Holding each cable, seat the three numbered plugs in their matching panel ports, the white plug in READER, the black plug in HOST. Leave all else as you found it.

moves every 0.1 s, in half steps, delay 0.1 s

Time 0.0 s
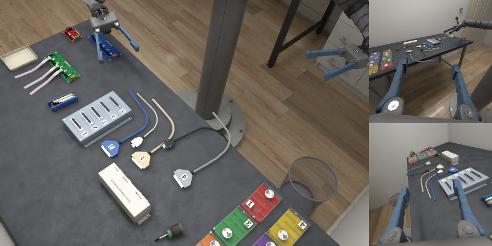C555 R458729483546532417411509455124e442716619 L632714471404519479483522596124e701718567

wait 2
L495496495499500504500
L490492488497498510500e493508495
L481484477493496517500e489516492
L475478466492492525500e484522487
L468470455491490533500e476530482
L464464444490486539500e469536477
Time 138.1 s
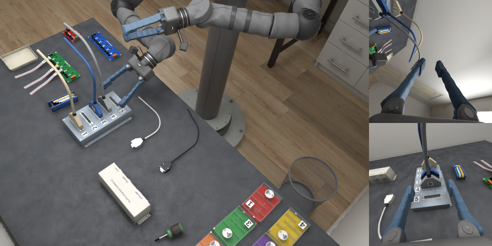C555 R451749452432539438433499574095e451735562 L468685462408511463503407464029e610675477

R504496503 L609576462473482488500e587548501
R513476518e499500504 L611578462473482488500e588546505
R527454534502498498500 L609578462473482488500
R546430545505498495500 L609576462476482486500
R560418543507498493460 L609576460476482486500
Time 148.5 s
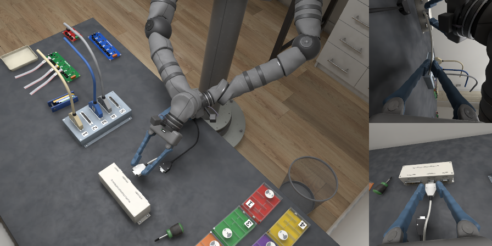C555 R481754381445554436424500565031e491711501 L497753430411514457474406522001e623704484

R487528492 L513508496
hold
L502500500500504500500
hold
hold
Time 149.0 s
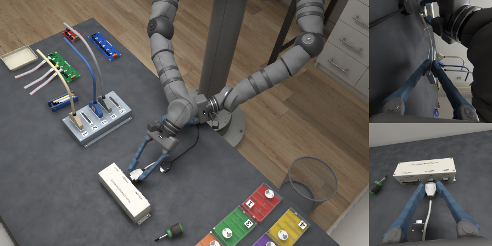C555 R479759379445554436424500565031e493710500 L499754429408516466475406524001e624700482

hold
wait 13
R499500496 L498500498
R495500491 L496500497
R494500489 L495500495
R493500491500500498500
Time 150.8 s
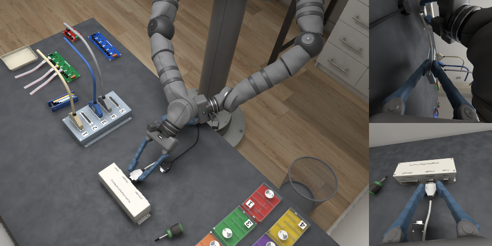C555 R479759379445554436424500565031e494709500 L499754429407516466475406524001e623699482

R491500493 L494500497
R489500492 L494500497
R485498490
R482498487
hold
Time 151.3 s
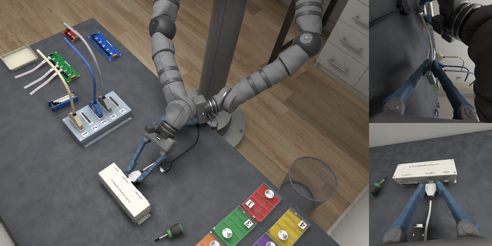C555 R478759378446555437424500565031e495707499 L498754428407516466475406524001e622699482

L500502498
hold
hold
R496500497
R500502500
R502502500
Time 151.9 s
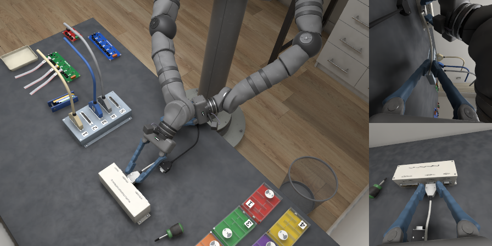C555 R477759377446556437424501565031e495706498 L498754428407516466475406524001e622699482

hold
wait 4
R500502500500500500511 L500500500500500500520
hold
hold
hold
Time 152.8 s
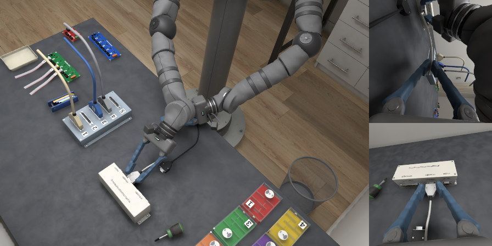C555 R477759377445554436424500565031e495707498 L498754428407516466475406524001e622699482

R500500500
hold
R504496503 L504498501
R516484516 L527494510
R531470535 L552490518
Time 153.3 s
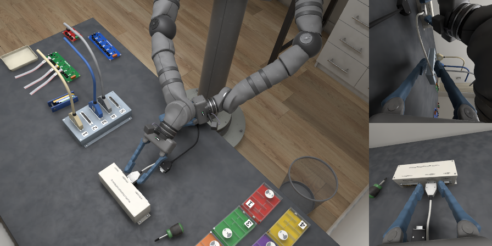C555 R478759377446555436424500565042e495707498 L498754428407516466475406524022e622699482

R536460544 L565488524
R534464543 L559488523
R520476529 L540492516
hold
hold
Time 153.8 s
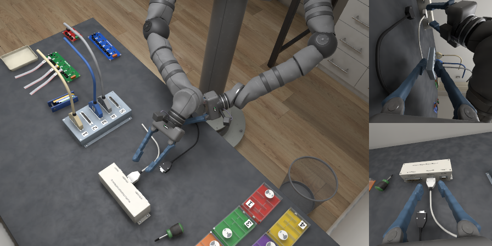C555 R484752385446555436424501565042e489714504 L509752432408516466475406524022e635699482

R500498500
hold
hold
hold
R525500510502502498506 L515498508499492496500e525512508
R548500519505506495500 L530496519495486491500
